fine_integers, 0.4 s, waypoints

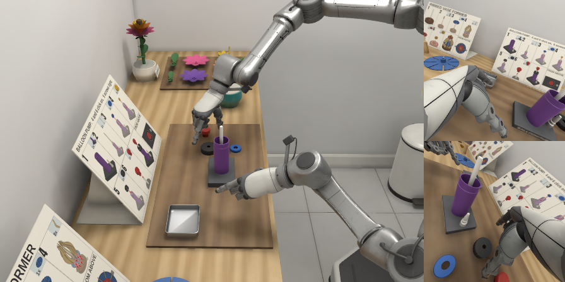R 758 -110 81, 0 0 -100, 65 76 0, 73, tips 9 -10 133, 16 112 134, 7 47 80, -11 44 71. L 638 149 98, 49 -59 -64, -77 -63 0, 73, tips 9 10 133, 16 -112 134, 6 -47 83, -11 -43 73. Base. Camera 569 1084 906, 12 -81 -58, -99 -14 -2
75842,-11006,8062,-10849,-29479,25,7339,879,-988,13294,1643,11244,13420,698,4697,8045,-1060,4358,7098,63769,14863,9818,23121,-10957,10840,7301,877,990,13309,1617,-11178,13436,616,-4685,8296,-1085,-4344,7255,0,0,0

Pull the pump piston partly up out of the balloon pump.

75884,-10986,10336,-10766,-29474,14,6136,1085,55,13405,1644,10469,13528,638,4651,8113,-1060,4386,7040,63758,14863,9817,23118,-10956,10839,6289,981,261,13418,1616,-10013,13554,671,-4692,8076,-1079,-4340,7229,2,6,-1
